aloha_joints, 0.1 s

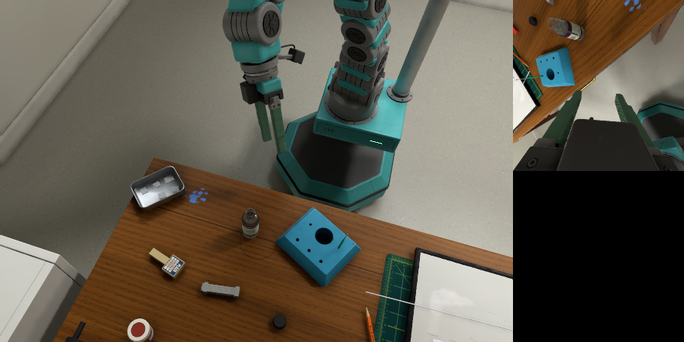R joints 15 5 8 12 8 34 25, 556 -139 97, 35 31 -89, -62 -63 -46, 56. Torso joints 209. Camera 1046 -22 774, -51 -16 -84, -31 95 1
[0.265, 0.095, 0.147, 0.215, 0.148, 0.585, 0.444, 0.70, 0.209]

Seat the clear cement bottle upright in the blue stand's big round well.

[0.233, 0.137, 0.087, 0.156, 0.107, 0.609, 0.268, 0.70, 0.209]
